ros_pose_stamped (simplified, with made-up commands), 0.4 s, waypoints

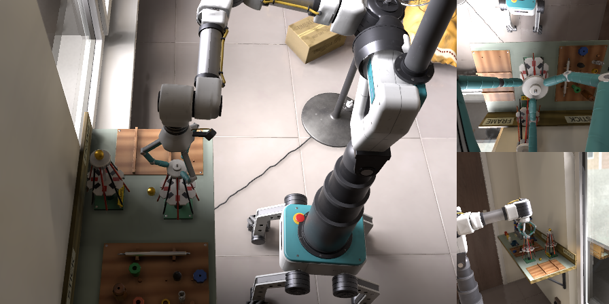R 511 108 203, 0 1 -100, 45 89 1, 44, tips 0 -28 167, 25 15 167, -24 14 167. Base. Camera 421 857 1493, -3 -53 -84, -100 -5 6
pose: {position: {x: 0.5106, y: 0.1084, z: 0.2028}, orientation: {x: -0.231, y: -0.973, z: -0.004, w: 0.002}}
gripper: {position: 0.0439}
thumb: {thumb_x: 0.0000, thumb_y: -0.0285, thumb_z: 0.1675}
index: {index_x: 0.0250, index_y: 0.0150, index_z: 0.1669}
middle: {middle_x: -0.0239, middle_y: 0.0137, middle_z: 0.1667}
base: {forward: 0.0000, left: 0.0000, turn_left: 0.000}

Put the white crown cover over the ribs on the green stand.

pose: {position: {x: 0.5095, y: 0.1083, z: 0.2168}, orientation: {x: -0.231, y: -0.973, z: -0.004, w: 0.002}}
gripper: {position: 0.0403}
thumb: {thumb_x: 0.0000, thumb_y: -0.0245, thumb_z: 0.1675}
index: {index_x: 0.0235, index_y: 0.0138, index_z: 0.1677}
middle: {middle_x: -0.0230, middle_y: 0.0132, middle_z: 0.1673}
base: {forward: -0.0002, left: 0.0000, turn_left: 0.000}
